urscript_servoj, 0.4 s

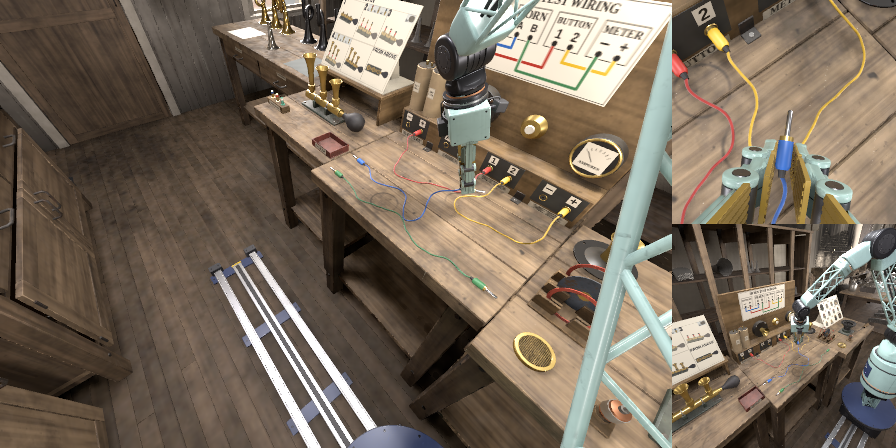R joints -19 31 106 -26 49 114, 734 121 108, 6 -34 -94, -97 -23 2, 15. Torso joints 26. Camera 52 239 603, 61 25 -75, 37 -93 0
servoj([-0.3294, 0.5357, 1.8557, -0.4592, 0.8621, 1.9888])
rq_move(233)
set_torso([0.026])

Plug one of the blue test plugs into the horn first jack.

servoj([-0.3498, 0.5930, 1.7427, -0.4825, 0.7987, 1.7226])
rq_move(255)
